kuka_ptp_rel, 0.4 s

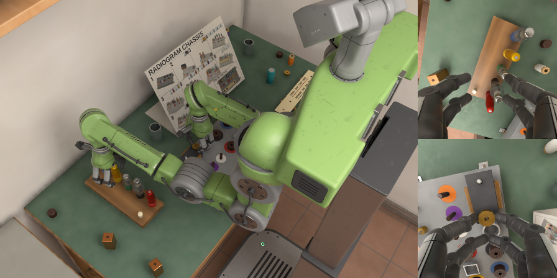R joints -28 -1 30 90 105 165 142, 430 -14 124, 0 0 -100, 99 -17 0, 20, tips 18 -19 147, 18 18 147, -18 8 143, -18 -6 143. L joints 10 1 71 35 128 138 -133, 551 282 184, 0 -1 -100, 33 -94 0, 50, tips 18 33 147, 18 -33 147, -18 -33 147, -18 33 147. Torso joints 816. Base. Camera -115 659 1341, 35 -47 -81, -79 -61 1

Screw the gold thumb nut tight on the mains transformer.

R: PTP_REL {A1 0.35, A2 -0.69, A3 2.98, A4 -3.12, A5 3.12, A6 -3.26, A7 -14.23}
R: GRIP(27.7)
R: SET_thumb({thumb_x 0.0, thumb_y -3.9, thumb_z 0.2})
R: SET_index({index_x 0.0, index_y 4.9, index_z -0.5})
R: SET_middle({middle_x 0.0, middle_y 3.6, middle_z 1.0})
R: SET_ring({ring_x 0.0, ring_y -3.7, ring_z 1.3})
L: GRIP(50.4)
